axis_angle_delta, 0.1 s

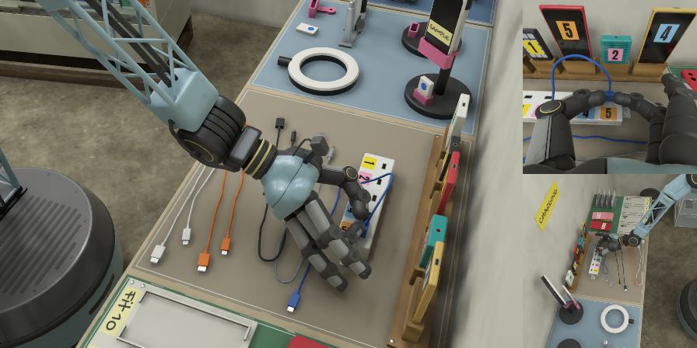R 998 -70 62, 89 0 -46, -2 -100 -3, 10, tips 0 -18 159, 30 95 176, 0 15 160, -30 95 176. Camera 1022 -598 721, -23 64 -73, 94 33 -1

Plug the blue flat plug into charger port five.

position: 0.1 -0.1 0.0; rotation: 0.00 0.20 -0.98 0.3; gripper: 1.5; thumb: 0.0 -0.3 0.0; index: 0.0 0.1 0.0; middle: 0.0 0.3 0.0; ring: 0.0 0.1 0.0
